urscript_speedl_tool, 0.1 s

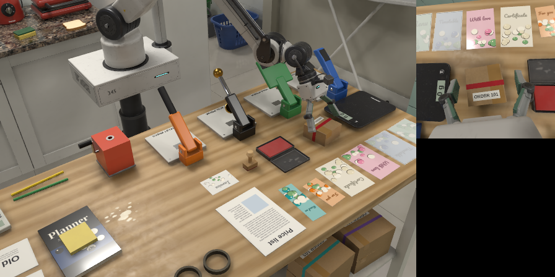R 355 822 1174, 36 85 -39, -74 0 -67, 118. Base. Camera 882, -3 59 80, 100 5 0

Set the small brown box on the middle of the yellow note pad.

speedl(in_tool([-0.007, 0.000, 0.021, 0.00, 0.00, 0.00]), a=5)
rq_move(16)
set_base([0.000, 0.000, 0.00])
